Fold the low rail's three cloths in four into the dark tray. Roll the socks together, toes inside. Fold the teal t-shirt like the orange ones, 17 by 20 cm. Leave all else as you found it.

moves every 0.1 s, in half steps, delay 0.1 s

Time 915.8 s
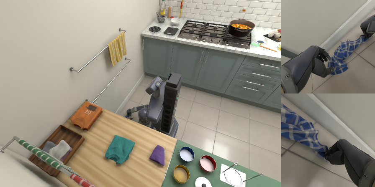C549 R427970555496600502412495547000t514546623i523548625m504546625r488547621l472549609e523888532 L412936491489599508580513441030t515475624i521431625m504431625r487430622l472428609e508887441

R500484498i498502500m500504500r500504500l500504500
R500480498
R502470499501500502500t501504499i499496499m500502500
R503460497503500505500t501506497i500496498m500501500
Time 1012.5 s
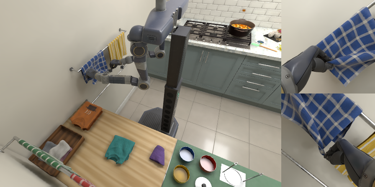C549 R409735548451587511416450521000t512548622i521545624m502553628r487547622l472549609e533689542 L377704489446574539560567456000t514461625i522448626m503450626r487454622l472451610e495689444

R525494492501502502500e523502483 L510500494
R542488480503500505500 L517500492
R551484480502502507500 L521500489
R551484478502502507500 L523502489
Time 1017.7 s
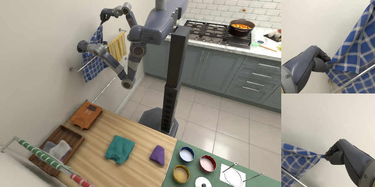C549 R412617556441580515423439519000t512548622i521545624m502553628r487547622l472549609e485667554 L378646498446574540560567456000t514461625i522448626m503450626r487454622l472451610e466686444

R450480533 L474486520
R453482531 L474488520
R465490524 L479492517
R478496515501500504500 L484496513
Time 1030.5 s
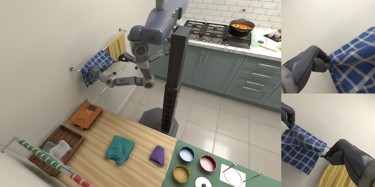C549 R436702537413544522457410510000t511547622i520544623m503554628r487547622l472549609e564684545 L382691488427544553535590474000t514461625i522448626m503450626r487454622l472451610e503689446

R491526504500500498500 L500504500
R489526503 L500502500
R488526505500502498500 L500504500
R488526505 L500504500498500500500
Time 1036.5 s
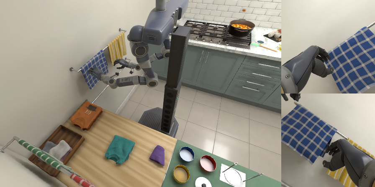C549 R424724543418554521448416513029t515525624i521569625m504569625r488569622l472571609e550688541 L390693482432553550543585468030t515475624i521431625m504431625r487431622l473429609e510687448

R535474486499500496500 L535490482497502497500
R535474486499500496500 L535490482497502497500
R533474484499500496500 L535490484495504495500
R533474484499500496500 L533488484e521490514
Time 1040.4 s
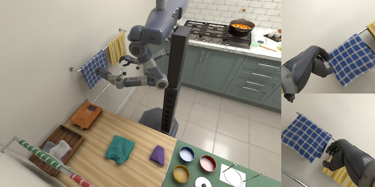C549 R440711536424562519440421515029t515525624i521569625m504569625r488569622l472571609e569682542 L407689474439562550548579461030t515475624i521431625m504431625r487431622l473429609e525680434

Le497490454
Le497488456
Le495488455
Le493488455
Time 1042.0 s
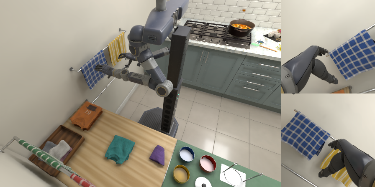C549 R446706537430569520434427519096t515488623i521606624m504606625r488606622l472604602e575679537 L413683472435569533563573472096t515512623i521395625m504394625r487393622l472395602e526667405

R511490505497502495500 L511488499499486496500
R511490505497502495500 L511488499497486495500
R511488505499504496500 L513488499497486495500
R512490503499504496500 L513488499497486495500
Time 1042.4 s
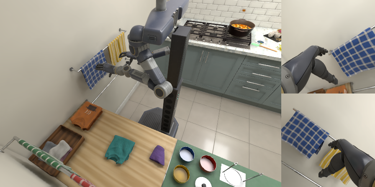C549 R448704538433571521432430521096t515488623i521606624m504606625r487607622l472604602e577678534 L415680471435571526568570478096t515513623i521395624m504394625r487393622l472395602e524664399

R512490503497502495500 L513488499497486495500
R511488505497502495500 L513488499499486496500
R511490505499502496500 L511488499499486496500e489508501
R510490502499502496500 L511486499497488495500e485512502
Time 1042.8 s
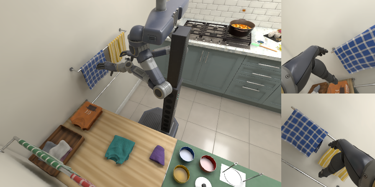C549 R451702539436574521430433524096t515488623i521606624m504606625r487607622l472604602e579676530 L418678470435574517573567485096t515513623i521395624m504394625r487393622l472395602e523665400

R510490502497502495500 L511488499498488493500e489514510
R512488503497502495500 L511488499500486494500
R511488505500502494500 L511488499499486496500
R511490505500502494500 L511488499497486495500
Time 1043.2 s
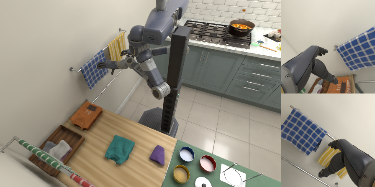C549 R453700540440577521428436526096t515488623i521606624m504606625r487607622l472604602e581674527 L420675470437577510577564492096t515513623i521395624m504394625r487393622l472395602e521668401

R511490505497502495500 L511488499497486495500
R511492505497502495500 L511488499497486495500
R509490504499502496500 L511488499498486493500
R510490502499502496500 L511488499500486494500
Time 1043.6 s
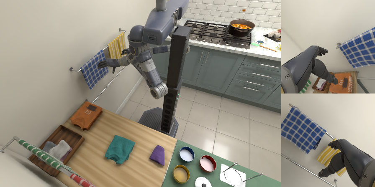C549 R455698541443580520425440528096t515488623i521606624m504606625r487607622l472604602e582673527 L422673469440580502580560499096t515513623i521395624m504394625r487393622l472395602e518672405

R512488503499502496500 L511488499499486496500
R510492502499502496500 L509490498497490497500
L504496499499496498500
hold
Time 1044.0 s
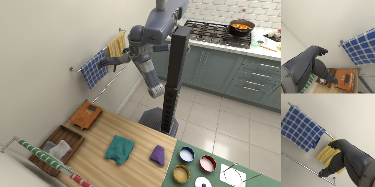C549 R457696541446582521424442529096t515488623i521606624m504606625r487607622l472604602e583673528 L424671469442582496581558505096t515513623i521395624m504394625r487393622l472395602e514677411

hold
hold
L502498500
hold
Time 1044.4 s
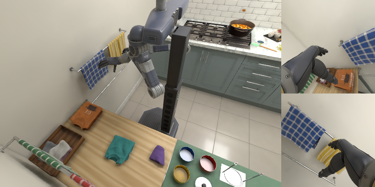C549 R457696541446582521424442529096t515488623i521606624m504606625r487607622l472604602e583673528 L424671468443582496582557505096t515513623i521395624m504394625r487393622l472395602e514677411

hold
hold
hold
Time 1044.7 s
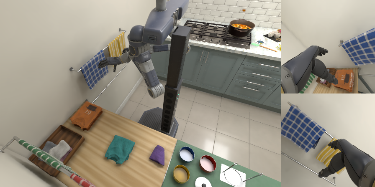C549 R457696541446582521424442529096t515488623i521606624m504606625r487607622l472604602e583673528 L424671469443582496582557505096t515513623i521395624m504394625r487393622l472395602e514678411

hold
hold
hold
hold
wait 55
done
